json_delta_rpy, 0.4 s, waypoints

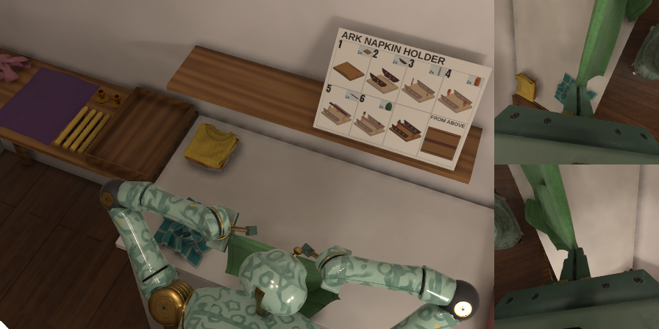R 384 -132 241, 45 0 -89, 89 0 45, 4. L 384 180 239, 45 0 -89, -89 0 -45, 3. Base. Camera -409 -194 1648, 58 24 -78, 38 -92 1

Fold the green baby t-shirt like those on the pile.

{"right": {"position": {"x": -0.3, "y": -0.1, "z": 0.2}, "grip": 0.01}, "left": {"position": {"x": -0.2, "y": 0.1, "z": 0.1}, "rotation": {"roll": 0.0, "pitch": -0.1, "yaw": 0.0}, "grip": 0.01}, "base": {"forward": 25.7, "left": 0.0, "turn_left": 0.0}}
